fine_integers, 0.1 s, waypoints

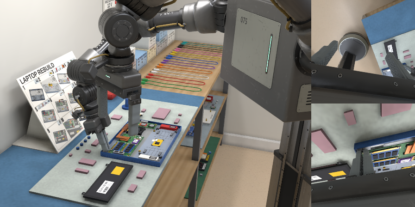R 450 -374 42, -28 19 -94, -57 -82 0, 4. L 531 123 370, 0 0 -100, 34 -94 0, 110. Base. Camera 742 981 766, -31 -88 -37, -95 31 4
45029,-37445,4181,-28588,9035,4996,357,53088,12332,37028,-30894,-5444,21,11000,0,0,0

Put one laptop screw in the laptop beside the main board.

45068,-37360,4860,-28593,9066,4980,0,53086,12379,37002,-30951,-5264,31,11000,-2,-7,-2
